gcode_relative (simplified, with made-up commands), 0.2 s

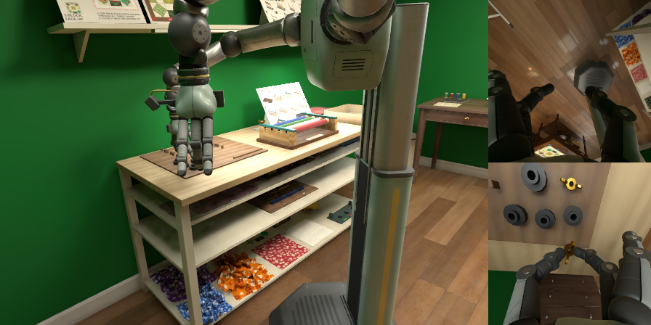R 609 -305 98, -3 3 -100, -80 60 4, 11, tips 0 -16 145, 23 85 142, 0 13 146, -23 88 140. L 425 369 299, 0 0 -100, 0 -100 0, 50, tips 0 35 145, 23 -98 133, 0 -33 147, -23 -99 133. Base. Camera 332 980 503, 1 -94 -34, -100 1 -5

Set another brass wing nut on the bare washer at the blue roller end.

T1 G91 G1 X-6.7 Y-9.6 Z32.3 A0.0 B-0.1 C14.9 S0.0
T1 M100 (index) 0.0 -0.6 0.3
T1 M100 (ring) 0.0 -4.1 2.5
